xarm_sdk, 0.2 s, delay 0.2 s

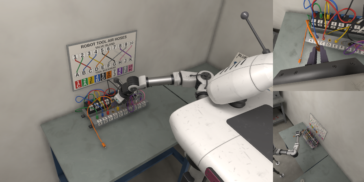R 780 151 181, 44 29 -85, 54 -84 0, 12. Base. Camera -145 543 1025, 69 -40 -60, -46 -88 6
arm.set_servo_cartesian([780.1, 150.8, 181.2, -179.7, -32.1, 32.8])
arm.set_gripper_position(93)
base.move(0.0, 0.0, 0.0)

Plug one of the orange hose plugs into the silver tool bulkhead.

arm.set_servo_cartesian([833.7, 124.3, 161.2, -179.3, -47.0, 11.3])
arm.set_gripper_position(0)
base.move(-0.2, 0.1, 0.0)
